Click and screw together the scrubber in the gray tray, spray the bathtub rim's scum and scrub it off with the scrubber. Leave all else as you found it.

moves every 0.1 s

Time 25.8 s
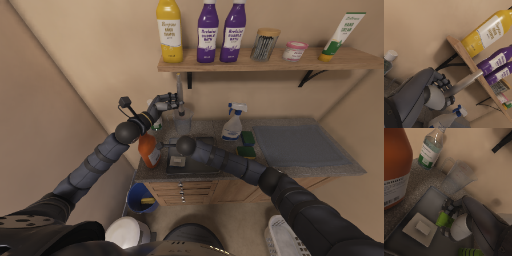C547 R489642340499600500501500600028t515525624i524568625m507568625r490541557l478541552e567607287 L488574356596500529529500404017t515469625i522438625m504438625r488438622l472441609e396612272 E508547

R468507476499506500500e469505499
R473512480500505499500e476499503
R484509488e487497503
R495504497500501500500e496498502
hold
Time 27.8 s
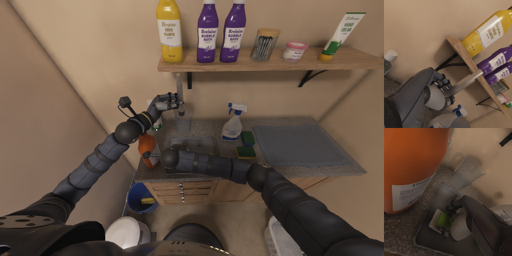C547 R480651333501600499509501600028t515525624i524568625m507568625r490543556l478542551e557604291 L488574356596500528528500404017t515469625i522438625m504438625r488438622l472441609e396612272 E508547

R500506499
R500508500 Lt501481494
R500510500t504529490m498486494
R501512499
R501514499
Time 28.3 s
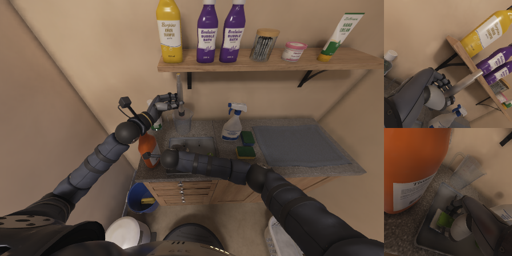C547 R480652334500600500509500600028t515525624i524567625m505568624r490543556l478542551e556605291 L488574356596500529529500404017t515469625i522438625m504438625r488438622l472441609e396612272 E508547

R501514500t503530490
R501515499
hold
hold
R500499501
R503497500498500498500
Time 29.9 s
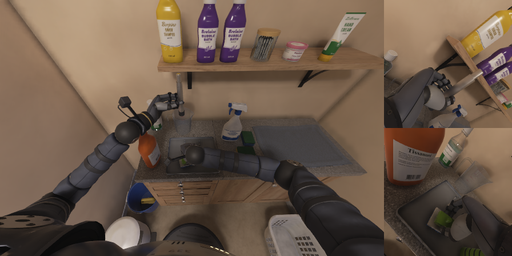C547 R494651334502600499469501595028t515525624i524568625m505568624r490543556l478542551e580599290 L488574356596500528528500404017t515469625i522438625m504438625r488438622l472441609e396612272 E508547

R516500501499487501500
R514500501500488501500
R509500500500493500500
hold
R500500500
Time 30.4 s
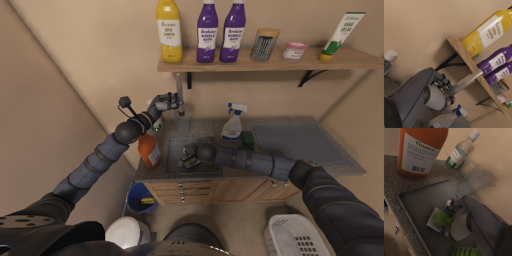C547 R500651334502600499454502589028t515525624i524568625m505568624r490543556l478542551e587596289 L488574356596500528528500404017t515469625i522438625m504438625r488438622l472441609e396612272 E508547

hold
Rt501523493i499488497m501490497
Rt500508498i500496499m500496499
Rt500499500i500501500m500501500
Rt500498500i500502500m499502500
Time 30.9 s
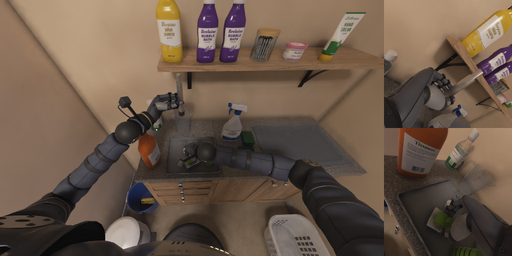C547 R500651334502600499454502589032t515523624i524569625m505569625r490543556l478542551e588596289 L488574356596500529529500404017t515469625i522438625m504438625r488438622l472441609e396612272 E508547

Rt500497500i500503500m500503500
Rt500497500i500504500m500504500
Rt500494500i500506500m500506500r500500503l500498504
Rt500496500m501504500r500499504l500499503
Rm501502501r500498507l501498506
Rm501501501r500499504
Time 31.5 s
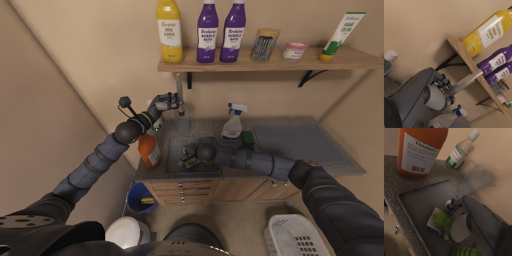C547 R500651334502600499454502589044t515517624i524576625m506576625r490542560l478540555e588596289 L488574356596500528528500404017t515469625i522438625m504438625r488438622l472441609e396612272 E508547

Rr500501503l500500503
Rr500500502l500500502
Rl500500502
hold
R500497500r500499501
R499479502500498500500r500499501
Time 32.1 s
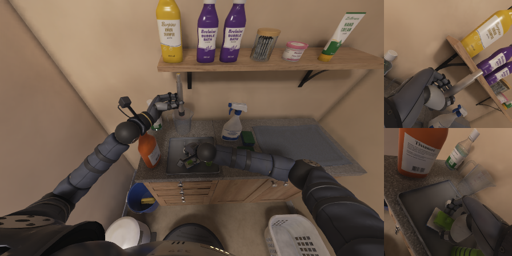C547 R500650334502600499454502589044t515517624i524576625m506576626r490541564l478539559e588596289 L488574356596500529529500404017t515469625i522438625m504438625r488438622l472441609e396612272 E508547

R498463504500495500500r500499501e504478512
R497470508500489500500r500500501
R495488511500484500500
R495498512500482500500
R494500513500481500500
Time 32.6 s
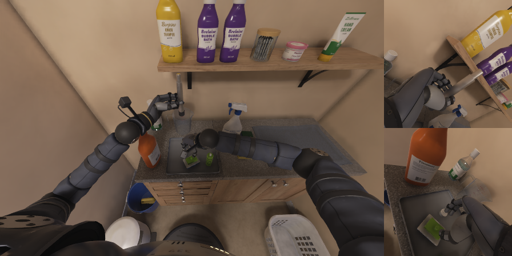C547 R498640339502600500436502577044t515517624i524576625m506576626r490540566l478539559e589587294 L488574356596500529529500404017t515469625i522438625m504438625r488438622l472441609e396612272 E508547

R494500513500481500500
R494500513500481501500
R494500513500481501500
R495500513500482501500
R495500513500482501500 Lt501480493i499510497
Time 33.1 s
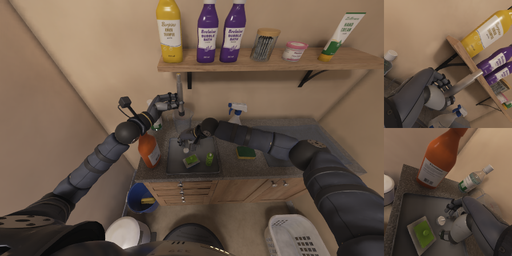C547 R495640346502600500413501550044t515517624i524576625m506576626r490540566l478539559e585582298 L488574356596500529529500404017t515469625i522438625m504438625r488438622l472441609e396612272 E508547

R494502512500481501500
R495512511500483501500
R496521508500487501500
R498516504500492501500
R500506502
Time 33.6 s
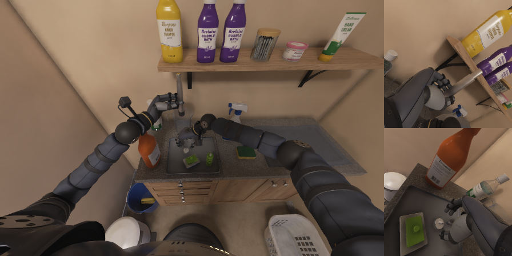C547 R492646351500600499403500526044t515517624i524576625m506576626r490540566l478539559e578585299 L488574356596500529529500404017t515469624i521437625m504438625r488438622l472441609e396612272 E508547

hold
hold
R501510499t500501500i499499500m500499500
R502521499501500499500t500505500i499497500m500497499r500500499
R502522499t500501500i500499500m500499500r499500500
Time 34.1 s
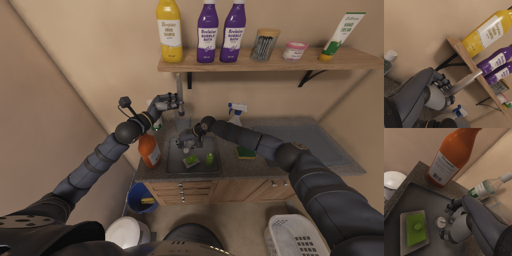C547 R493650351500600500403500525042t515518624i523575625m506575625r490540566l478539559e577587298 L488574356596500529529500404017t515469624i521437625m504438625r488438622l472441609e396612272 E508547

R501517500e496505498
R501513500r500500501e497503499
R500510499
hold
R500501500
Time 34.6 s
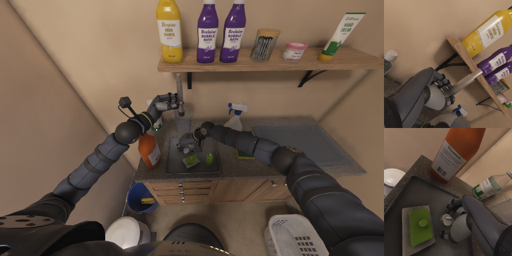C547 R493657351500600500403500525042t515518624i524575625m506575625r490540566l478539559e575590297 L488574356596500529529500404017t515469624i521437625m504438625r488438622l472441609e396612272 E508547

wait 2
Rt500505500i500495500m500495500
hold
Ri500495500m500495500
Rt500504500i500495500m500494500
Ri500495500m500495500
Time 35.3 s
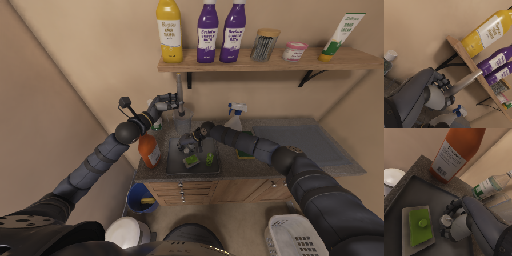C547 R493657351500600501403500525031t515523624i524569625m506569626r490540566l478539559e575590297 L488574356596500528528500404017t515469624i521437625m504438625r488438622l472441609e396612272 E508547

Rt500504500i500495500m500494500
Rt500499500i500495500m500499500
Ri500497500
Rt501513497i499495498m500494497r500500499l501500499
Rt503527493i498490497m499488495r500500497l501500497
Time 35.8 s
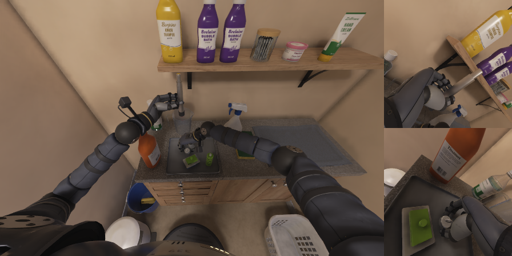C547 R493657351500600501403500525026t515523624i524564626m506565625r490540566l479539559e575590297 L488574356596500529529500404017t515469624i521437625m504438625r488438622l472441609e396612272 E508547

Rt503527492i498490496m499488495
Rt502523493r500500497
Rt502523493i498488496m500487495r500500497l500500498
Rl501500498
Rt502524492i498487496r500500497l501501498
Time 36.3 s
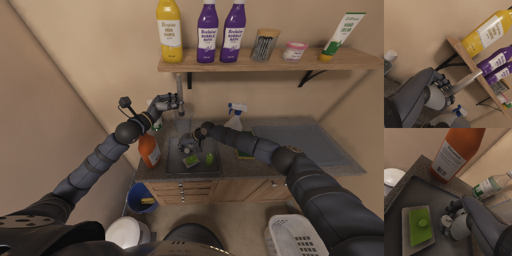C547 R493657351500600501403500525023t515526624i524564625m506565625r490540561l479539555e575590297 L488574356596500529529500404017t515469624i521437625m504438625r488438622l472441609e396612272 E508547

Rt502525492m500487495r500500497l500501498
Rt502526491l500500498
R500488500i498487496m500486495r500501497l500500498
R500466501t503527491i498486496m499485494l500501498
R506453497499502501500t503527490
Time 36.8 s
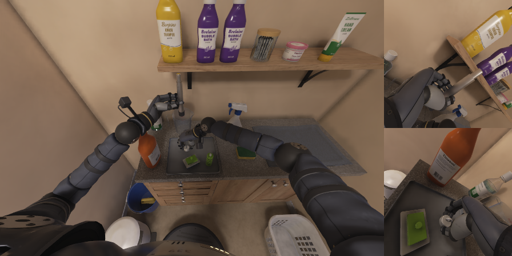C547 R493648351500600501403500526023t515526624i524564625m506565626r490541557l479541552e577587298 L488574356596500528528500404017t515469624i521437625m504438625r488438622l472441609e396612272 E508547

R517455489499507500500t503528490i497486495r499501499
R528462483499511500500t503530489i497485495m500484493l500501499e542477493
R535468478500514500500t503531488i497484494r499501499
R539473475500515500500r500502499
R540476474500515500500
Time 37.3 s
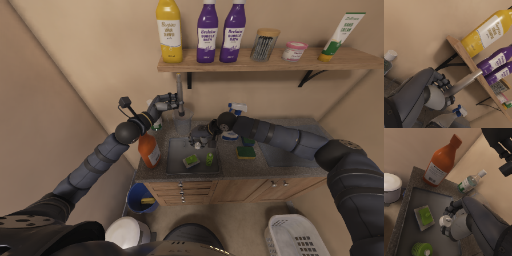C547 R510629340500600501412499547023t514527624i524564625m506565625r490543556l478542551e599576293 L488574356596500528528500404017t515469624i521437625m504438625r488438622l472441609e396612272 E508547

R539487476499511500500
R537505477499506499500
R528513482
R513508491
hold
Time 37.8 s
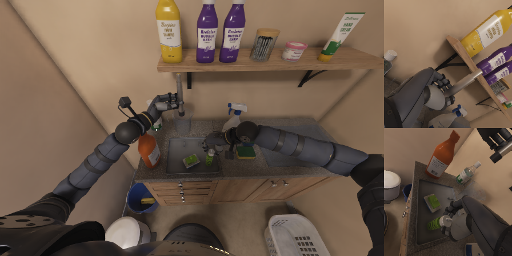C547 R523630332500600501416500554023t514527624i524564625m506565625r490543556l478542551e613575281 L488574356596500528528500404017t515469624i521437625m504438625r488438622l472441609e395612272 E508547

hold
hold
hold
R500501500501500502500
R500503501502500504500
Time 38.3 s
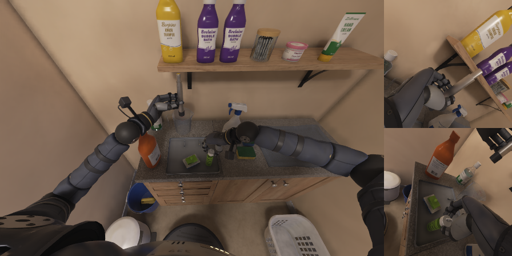C547 R523631332499600501416499554023t514527624i524564625m506565625r490543556l478542551e614576281 L488574356596500528528500404017t515469624i521437625m504438625r488438622l472441609e396612272 E508547

R500505501502500505500
R500505501501500504500
R500505500
R500506500
R499507499
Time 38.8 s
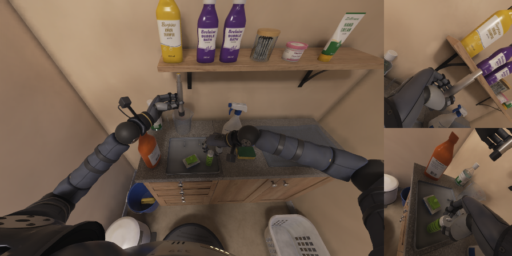C547 R523634332495600503416494554023t514527624i524564625m506565625r490543556l478542551e615578278 L488574356596500528528500404017t515469624i521437625m504438625r488438622l472441609e396612272 E508547

R499507499
R500505500
hold
hold
Rt505531488
hold
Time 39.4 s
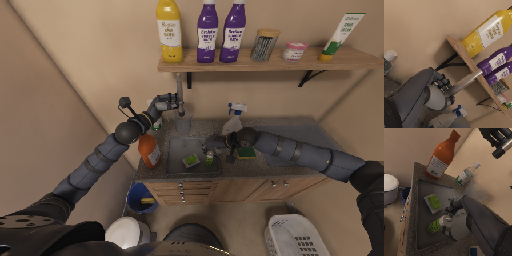C547 R523636332495600502416494554023t514527624i524564625m506565625r490543556l478542551e614579278 L488574356596500529529500404017t515469624i521437625m504438625r488438622l472441609e396612272 E508547

R500502500
R500505500
R500508499
R500510499
R500512500
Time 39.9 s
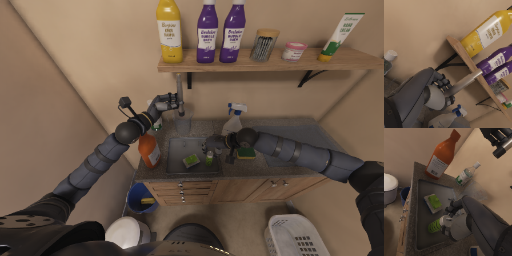C547 R523636333494600503416493554023t515526624i524564625m506564625r490543556l478542551e614580279 L488574356596500528528500404017t515469624i521437625m504438625r488438622l472441609e396612272 E508547

R500514500 Lt500481493i499511496m501506498r499501500
R501515499
R501515499
hold
hold
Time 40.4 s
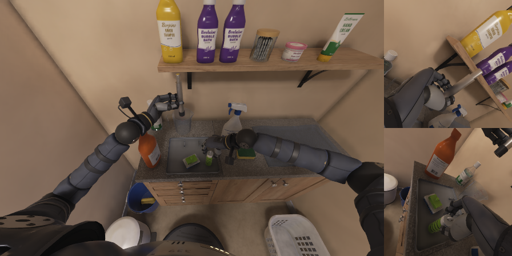C547 R523638333494600504416493554023t516526624i524563625m506563624r490543556l478542551e614581279 L488574356596500529529500404017t515469624i521437625m505437626r487438622l472441609e396612272 E508547

hold
R500499501t501517496i499493498m500492498
R500498500t501500500i500499500m500499500 Lr501503499
Rt500498500i500501500m500501500
Rt500498500i500503500m500502500
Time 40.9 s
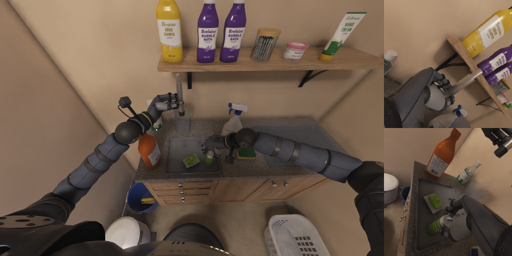C547 R523637332495600502416494554027t517523625i524564625m506565625r490543556l478542551e614580278 L488574356596500528528500404017t515469624i521437625m505438626r488438622l472441609e396612272 E508547

Rt500498500i500504500m500504500
R500499499t499494500i500509500m500508500r500499502l500499501
R500495500499500499500t499496500m500508500r500496504l501497503
R500490500498500497500r500499505l500499504
R500487500498500496500t499500500r500499503l500499503
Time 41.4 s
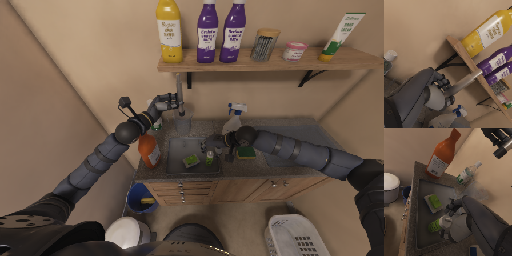C547 R523634332497600501416497554041t516518625i524574625m506574625r490541560l478540554e613579279 L488574356596500529529500404017t515469624i521437625m505438626r488438622l472441609e396612272 E508547

R500487499498500496500t499501500m501501500r500501505l500499506
R500492499
hold
Rr500500502
hold
Rt500505500i499496500m500496500r500499502
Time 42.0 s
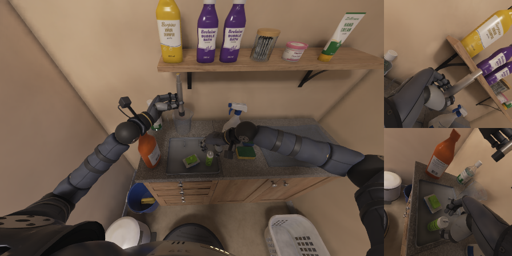C547 R523632332500600499416500554040t515519625i524574625m507574625r490541565l478539559e613577281 L488574356596500529529500404017t515469624i521437625m505438626r488438622l472441609e396612272 E508547

Rt500506500r500499501
Ri500496500m500496500
Rt500505500i500496500m500496500
Rt500504500i500496500m500496500
Rt500504500i500496500m500496500
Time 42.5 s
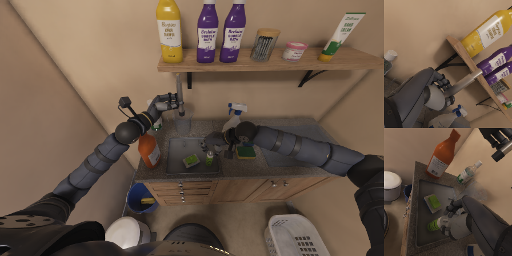C547 R523632332500600499416500554025t515527625i524567625m507567625r490540566l478539559e613577281 L488574356596500528528500404017t515469624i521437625m505438626r488438622l472441609e396612272 E508547

Rt500505500i500496500m500496500
Rt500505500i500496500m500496500
Rt500504500i500496500m500496500
Rt500505500i500496500m500496500
Rt500505500i500496500m500496500
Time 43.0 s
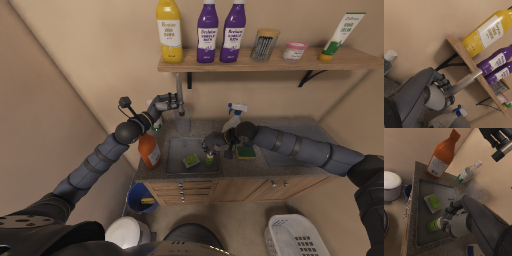C547 R523632332500600499416500554012t515534625i524561625m507561625r490540566l478539559e613577281 L488574356596500529529500404017t515469624i521437625m505438626r488438622l472441609e396612272 E508547

Rt500505500i500496500m500496500
Rt500505500i500496500m500496500
Rt500505500i500496500m500496500
Rt500505500i500495500m500495500
R500502500i500495500m500495500
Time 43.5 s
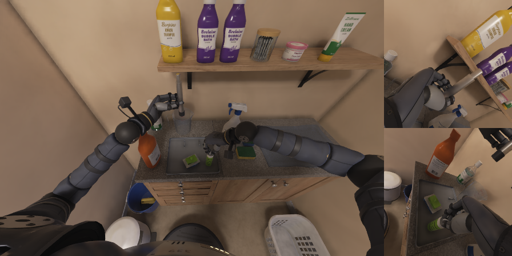C547 R523632332500600499416500554000t515540625i524555626m507555625r490540566l478539559e613577281 L488574356596500529529500404017t515469624i521437625m505438626r488438622l472441609e396612272 E508547

R500505500t500501499i499500500m500498500
R500508499t500507497i499498499m499499499r500500499
R501510499t501513495i499496498m499497498r500500497l501501498
R501513500t502517494i499493497m499495497l501501497
R501515500t502515495r500500497
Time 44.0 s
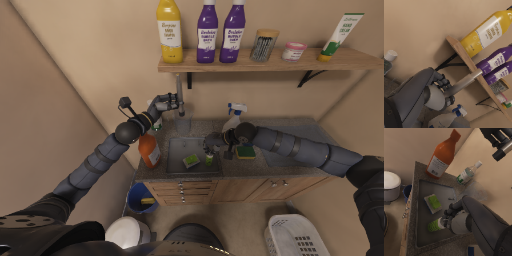C547 R523633333499600500416499554000t515542624i524554625m506554625r490540563l479540557e613578282 L488574356596500529529500404017t515469624i521437625m505438626r488438622l472441609e396612273 E508547

R501516500r500500497l501500498
R502517500r500500497l501500498
R502518500
Rr500500497l500500498
R502519500
Rr500501497l500500498
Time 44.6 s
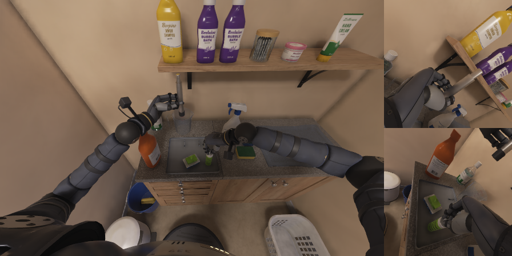C547 R523633333499600501416499554000t514543624i524554625m506555625r490540559l479540553e613578282 L488574356596500529529500404017t515469624i521437625m505438626r488438622l472441609e396612273 E508547

hold
R502520500
Rm500494497r499501499l500501499
R502520499
hold
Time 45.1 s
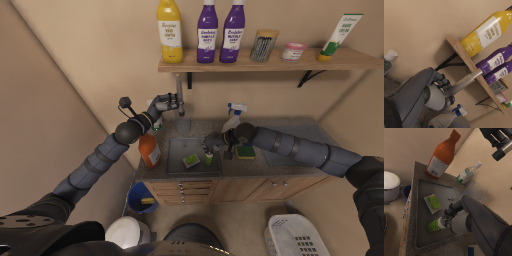C547 R522633333499600501416499554000t514544624i524554625m506555625r490542557l478541552e613578282 L488574356596500528528500404017t515469624i521437625m505438626r488438622l472441609e396612273 E508547

Rr500501499l500501499
hold
hold
hold
hold
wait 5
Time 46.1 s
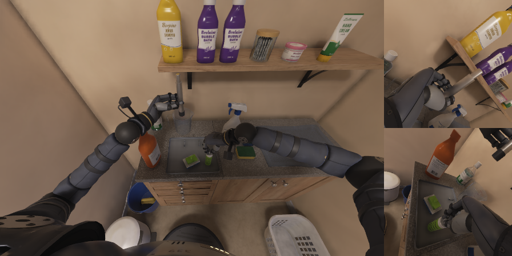C547 R522633333499600501416498554000t513544623i524554625m506555625r490542556l478542551e613578282 L488574356596500529529500404017t515469624i521437625m505438626r488438622l472441609e396612273 E508547

hold
R502509500t503511496i498494498r500501500
R501500500t501505498i499498499m500497499 L501504502
R500498501t499500500i500501500m500501500r500499500 L505518494i500510497m499507497
Rt500499500i500502500m500502500r500499500 L509532484501499500500
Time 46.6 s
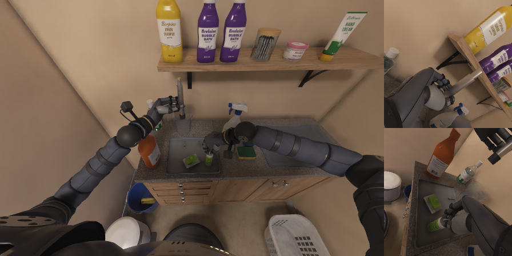C547 R522632332500600499416501554000t513542624i524556625m506557625r490542556l478542551e613577280 L489579353596500529529500404017t515469624i521437625m504438625r488438622l472441609e397614269 E508547

Rt500498500i500503500m500503500 L511539477502499500500
R500498498t500496500i500503500m500504500 L511540476502499500500
R500493500t501487500i500509500m500509500r500499502l500499502 L511542478
R500488501500501500500t501480500i500517500m500516500r500499506l501498505 L510543480501499500500
R500487501500504500500t501479500i500517500m500516500r500499506l500499504 L510542480501499500500
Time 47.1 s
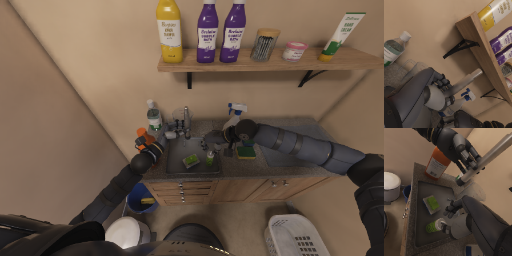C547 R522628332500600499416500555028t514527624i524569625m506570625r490541560l478540554e613576281 L495601342595499531531503405017t515469624i521437625m503438625r488438622l472441609e407625247 E508547

R501488499500507500500 L511541479501499500500
R501489499500509499500t501493500r500500502l500500502 L510542480
R501491499499510499500r500500502 L508543484501500500500
R501492500499511499500r500500502 L504540492
R501493500499510499500r500500502l500500502 L501533498
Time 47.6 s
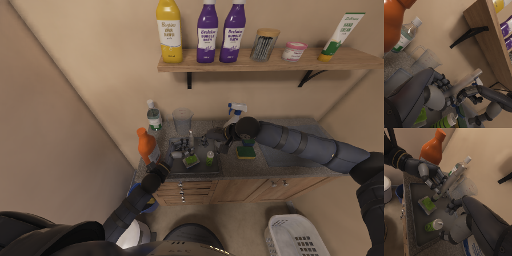C547 R523623332501600498428502569046t515516624i524577625m506577625r490541564l478540557e613575282 L499623334595499531531504405017t515469624i521437625m503438625r488438622l472441609e416629231 E508547

R500495500500506500500r500500502 L500519500
L500507500
Rl501500501
hold
hold
Rl500499501 L499501499500499501500
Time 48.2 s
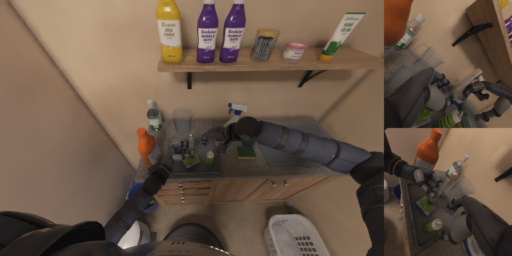C547 R523622332501600498430502571046t515516624i524577625m506577625r490541566l479540559e613575282 L499626334595499531531504405017t515469624i521437625m503438625r488438622l472441609e417629230 E508547

L499503497
L500505497
L500505499500500501500
L500505500
L500506500
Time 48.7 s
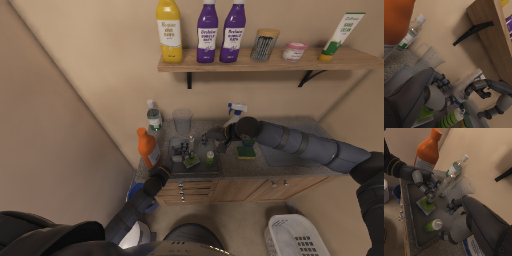C547 R523622332501600498430502571046t515516624i524577625m506577625r490540566l479539560e613575282 L499629333595500532532505405017t515469624i521437625m503438625r488438622l472441609e418629228 E508547

L500506500
L500507500500500500500
L500500500
hold
hold
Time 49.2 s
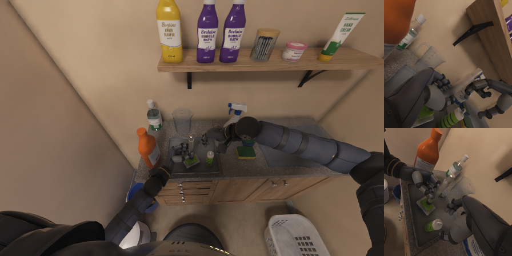C547 R523622332501600498430502571046t515516624i524577625m506577625r490540566l479539560e613575282 L499629333595500532532505405017t516469624i521437625m503438625r488438622l472441609e418629228 E508547

L500500500
hold
Lt498481494
hold
L500502500
L500503500
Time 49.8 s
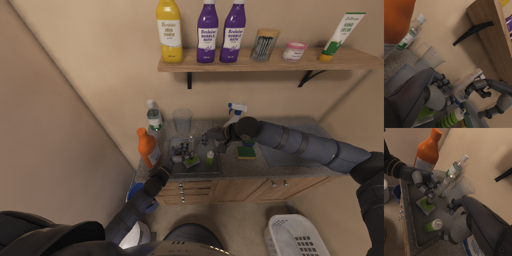C547 R523622332501600498430502571046t515516624i524577625m506577625r490540566l479539560e613575282 L499629333595500532532505405017t515469624i521437625m503438625r488438622l472441609e418629228 E508547

hold
hold
hold
hold
L500501500
hold
